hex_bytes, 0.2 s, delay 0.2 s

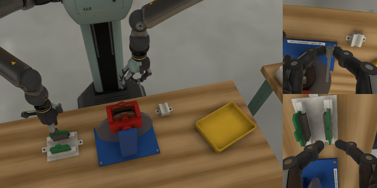R -355 948 492, 1 100 0, -23 1 97, 18, tips 0 -19 145, 23 99 132, 0 17 146, -23 99 132. L -1 865 681, -1 100 -1, 97 1 23, 7, tips 0 13 143, 23 -78 145, 0 -11 146, -23 -78 145. Base. Camera 1078, 1 82 57, 100 -1 0

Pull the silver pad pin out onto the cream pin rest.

7FC8017FE800800800DB180080080080080080080080080080080080082F9C6985800800800FFF800800800800800800800800800800800800800800800
